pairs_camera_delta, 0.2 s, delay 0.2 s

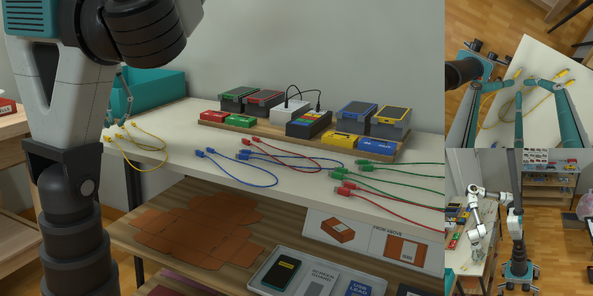R -321 -74 1145, 0 93 37, 58 -30 76, 24, tips 0 -18 199, 16 9 199, -16 9 199. Base. Camera 403, 0 -93 -36

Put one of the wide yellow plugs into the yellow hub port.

position x=-18 y=+39 z=+15 rotation rx=-0.1 ry=+6.8 rz=+2.7 grip=+1 thumb thumb_x=+0 thumb_y=+0 thumb_z=+0 index index_x=+0 index_y=+0 index_z=+0 middle middle_x=+0 middle_y=+0 middle_z=+0
